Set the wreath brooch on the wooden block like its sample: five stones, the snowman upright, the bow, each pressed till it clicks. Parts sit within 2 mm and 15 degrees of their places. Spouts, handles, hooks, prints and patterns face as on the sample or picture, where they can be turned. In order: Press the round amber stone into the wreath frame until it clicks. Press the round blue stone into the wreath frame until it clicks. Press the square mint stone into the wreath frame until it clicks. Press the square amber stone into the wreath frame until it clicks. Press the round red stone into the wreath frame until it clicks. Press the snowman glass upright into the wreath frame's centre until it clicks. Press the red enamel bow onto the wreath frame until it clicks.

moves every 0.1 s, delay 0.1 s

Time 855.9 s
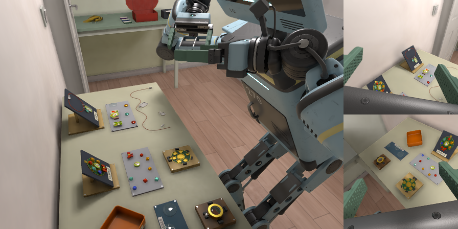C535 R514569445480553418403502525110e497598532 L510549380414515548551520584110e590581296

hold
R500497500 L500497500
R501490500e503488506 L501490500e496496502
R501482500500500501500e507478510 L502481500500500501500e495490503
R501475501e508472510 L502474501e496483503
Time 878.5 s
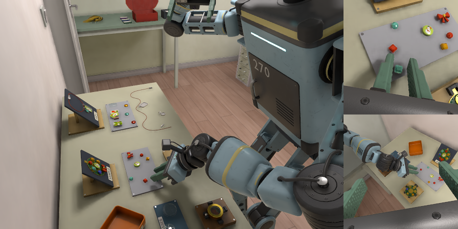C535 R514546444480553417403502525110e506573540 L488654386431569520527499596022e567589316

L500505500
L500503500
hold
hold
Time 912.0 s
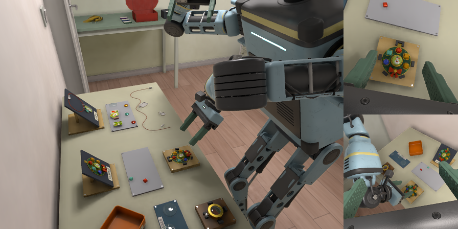C535 R514546444480553417403502525110e506573540 L514634411439576478466500594070e534555356

hold
hold
hold
hold
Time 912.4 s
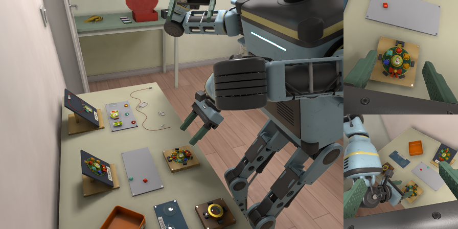C535 R514546444480553417403502525110e506572540 L514633411439576478466500594070e534555356

hold
hold
hold
hold
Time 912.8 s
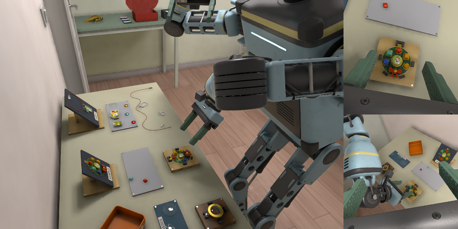C535 R514546444480553417403502525110e506572540 L514633411439576478466500594070e534555356

done
